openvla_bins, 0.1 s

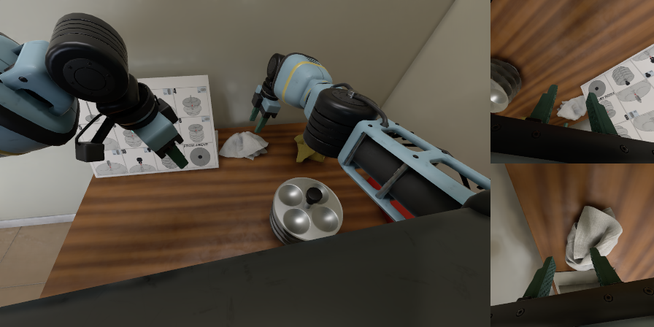R 38 -147 707, -34 62 71, 27 79 -55, 54. L -148 -18 399, 12 48 87, -72 -56 40, 46. Base. Camera 563, 0 -60 -80

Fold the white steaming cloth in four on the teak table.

130 127 129 130 130 130 126 128 128 128 128 128 128 106 128 128 128
